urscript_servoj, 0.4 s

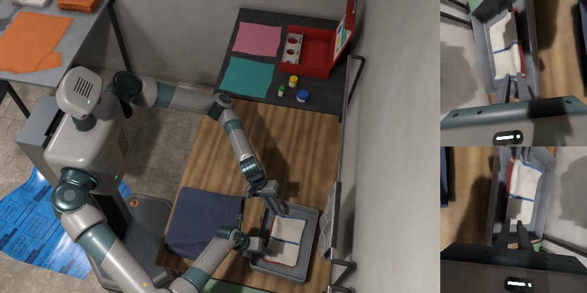R joints 73 36 -96 102 40 -59 -8, 714 -130 866, 55 16 -82, 83 -7 55, 19. L joints 55 25 -68 95 38 -68 -34, 730 50 866, 52 -25 -82, -83 6 -55, 18. Torso joints 760. Base. Camera 686 -666 2436, -14 53 -84, 97 22 -2
servoj([1.2677, 0.6271, -1.6704, 1.7763, 0.7040, -1.0216, -0.1420]) # right
rq_move(218) # right
servoj([0.9647, 0.4442, -1.1917, 1.6519, 0.6643, -1.1923, -0.5902]) # left
rq_move(220) # left
set_torso([0.760])
set_base([0.000, 0.000, 0.0000])

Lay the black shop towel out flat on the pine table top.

servoj([1.3065, 0.6569, -1.6550, 1.8801, 0.7303, -1.0954, -0.1162]) # right
servoj([0.9888, 0.4720, -1.1755, 1.7613, 0.6874, -1.2783, -0.5500]) # left
set_torso([0.759])
set_base([0.000, 0.000, -0.0003])
